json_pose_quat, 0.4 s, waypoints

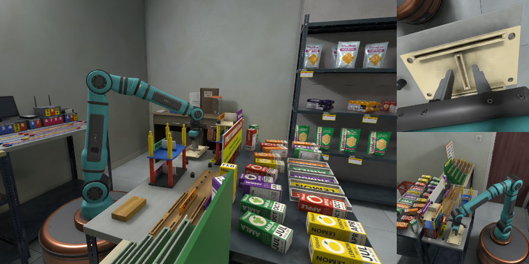R 235 564 35, 0 0 -100, -56 83 0, 37. Base. Camera 1304 -169 458, -79 56 -24, 57 82 1
{"arm": {"position": [0.235, 0.564, 0.035], "rotation": [0.001, 0.293, -0.956, 0.002], "gripper": 0.037}, "base": [0.000, 0.000, 0.000]}

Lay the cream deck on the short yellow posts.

{"arm": {"position": [0.234, 0.565, 0.034], "rotation": [-0.002, 0.293, -0.956, 0.000], "gripper": 0.000}}
